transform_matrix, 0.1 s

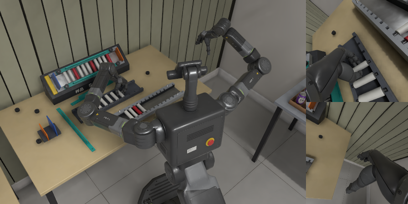R 474 -368 267, 0 0 -100, 100 0 0, 96, tips 15 -12 123, 21 106 124, 4 106 125, -13 107 122, -28 104 102. L 564 138 24, -5 20 -98, -21 95 21, 16, tips 15 -32 124, 23 -63 125, 6 -63 125, -10 -40 65, -22 -39 58. Base. Camera -657 584 1260, 61 -34 -71, -46 -89 3
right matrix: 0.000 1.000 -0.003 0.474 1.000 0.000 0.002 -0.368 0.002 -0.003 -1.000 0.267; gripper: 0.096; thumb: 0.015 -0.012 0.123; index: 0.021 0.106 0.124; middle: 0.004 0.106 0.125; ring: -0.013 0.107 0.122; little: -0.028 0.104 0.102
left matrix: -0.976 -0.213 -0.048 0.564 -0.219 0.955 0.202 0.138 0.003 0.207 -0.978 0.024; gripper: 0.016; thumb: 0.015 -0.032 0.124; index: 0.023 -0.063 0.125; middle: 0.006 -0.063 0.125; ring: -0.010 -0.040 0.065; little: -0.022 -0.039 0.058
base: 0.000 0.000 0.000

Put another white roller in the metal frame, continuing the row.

left matrix: -0.976 -0.213 -0.048 0.564 -0.219 0.955 0.202 0.138 0.003 0.207 -0.978 0.025; gripper: 0.000; thumb: 0.016 -0.047 0.119; index: 0.022 -0.055 0.122; middle: 0.005 -0.055 0.122; ring: -0.010 -0.040 0.062; little: -0.020 -0.039 0.056
